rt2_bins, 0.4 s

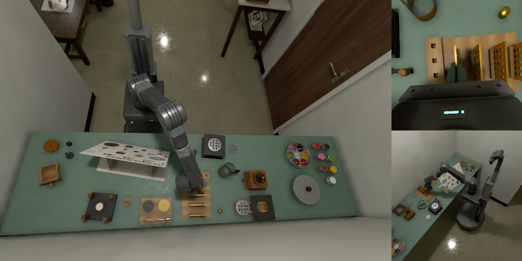R 607 337 857, 1 44 -90, 100 -3 0, 3. Base. Camera 700 159 2003, -37 15 -92, 5 99 14

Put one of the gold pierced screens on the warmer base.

0 128 128 143 128 128 127 255 128 128 128
